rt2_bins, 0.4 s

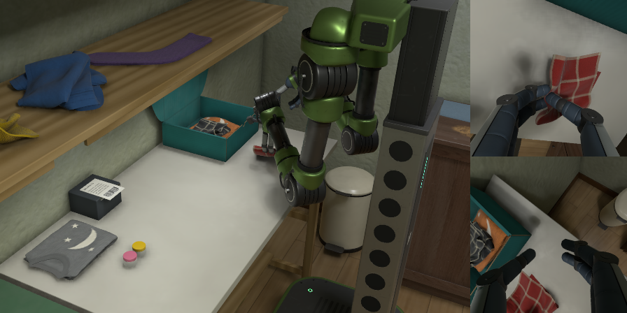R 411 -385 128, 40 -7 -91, -69 -68 -25, 40, tips 0 -29 145, 12 28 147, -12 28 147. L 364 -136 57, 2 -10 -100, 19 -98 10, 0, tips 0 4 141, 12 -6 145, -12 -7 144. Base. Camera -304 1533 1040, 38 -78 -49, -89 -45 3

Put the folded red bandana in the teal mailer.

0 128 128 128 128 128 128 174 128 128 128 128 128 128 128 128 128 129 126 138 119 126 127 255 128 128 128 128 128 128 128 128 128 128 128 128
